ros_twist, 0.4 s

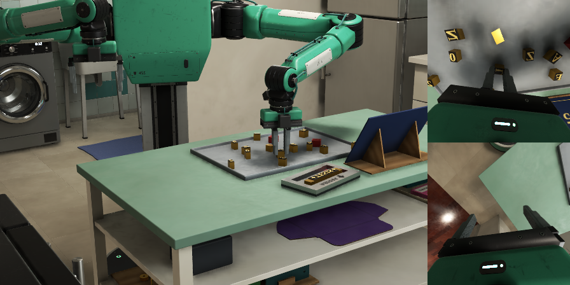R 574 -199 1100, 0 0 -100, 0 100 0, 110. L 558 306 889, 0 0 -100, -4 100 0, 20. Base. Camera 2295 -88 1450, -95 11 -29, 12 99 -2

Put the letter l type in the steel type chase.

right_twist: {linear: {x: 0.000, y: 0.000, z: 0.000}, angular: {x: 0.00, y: 0.00, z: 0.00}}
right_gripper: {position: 0.110}
left_twist: {linear: {x: 0.014, y: -0.001, z: 0.061}, angular: {x: 0.01, y: 0.01, z: 0.13}}
left_gripper: {position: 0.000}
cmd_vel: {linear: {x: 0.000, y: 0.000}, angular: {z: 0.000}}
